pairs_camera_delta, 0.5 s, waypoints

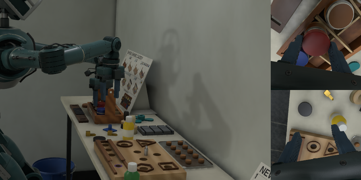R -102 25 1729, -4 98 21, 72 -12 68, 58. L -167 60 2065, -6 98 20, 72 -10 69, 50. Base. Camera 574, 5 -98 -21

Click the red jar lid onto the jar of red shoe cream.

R: position x=+0 y=+0 z=+0 | L: position x=-1 y=+12 z=+3 rotation rx=+0.0 ry=+0.0 rz=+0.0 grip=-10 | base forward=+0 left=+0 turn_left=+0.0
